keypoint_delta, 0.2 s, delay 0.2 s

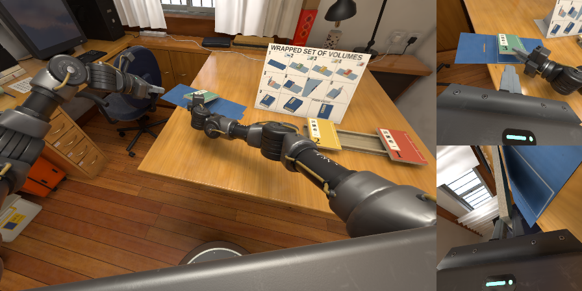R -114 473 678, -21 24 95, -16 95 -27, 11. L -237 367 589, 58 56 59, 72 0 -70, 0. Base. Camera 542, 0 78 63, 100 0 0

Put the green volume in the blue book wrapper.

R499511500507461510495537489 L500500500 B500500500
